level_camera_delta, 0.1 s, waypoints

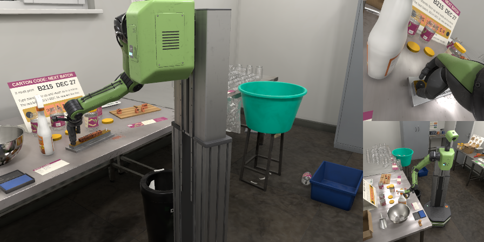R -520 564 1336, -6 100 5, -36 -7 93, 25, tips 14 26 125, 23 66 126, 5 66 125, -10 42 57. Base. Camera 614, 0 33 94, 100 1 0

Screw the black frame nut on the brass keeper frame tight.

R501501500500426495499t500502500i500500500m500498500r500500500 B500500500
